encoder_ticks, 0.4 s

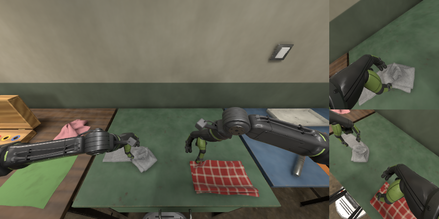R joints 71 58 -73 132 81 -75 63, 327 -118 972, -45 21 -87, 87 32 -37, 48, tips 15 15 124, 24 78 126, 7 78 125, -10 40 66, -22 39 59. L joints 70 61 -89 135 43 -66 80, 380 148 910, -11 -19 -98, -99 11 9, 48, tips 15 -15 125, 24 -78 125, 6 -79 125, -10 -40 66, -22 -39 60. Torso joints 435. Base. Head 0 41. Camera 107 0 1412, 75 0 -66, 0 -100 0
2861,2705,1220,3550,2966,1200,2761,48,15,15,124,24,78,126,7,78,125,-10,40,66,-22,39,59,2849,2741,1039,3585,2543,1295,2958,48,15,-15,125,24,-78,125,6,-79,125,-10,-40,66,-22,-39,60,435,0,0,2048,2048,2514

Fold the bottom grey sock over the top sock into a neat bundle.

2861,2704,1220,3550,2966,1200,2761,48,15,15,124,24,79,126,6,79,125,-10,40,66,-21,39,59,2868,2851,1013,3515,2705,1510,2582,49,15,-15,125,24,-79,125,6,-79,125,-10,-40,66,-21,-39,60,435,0,0,2048,2048,2514
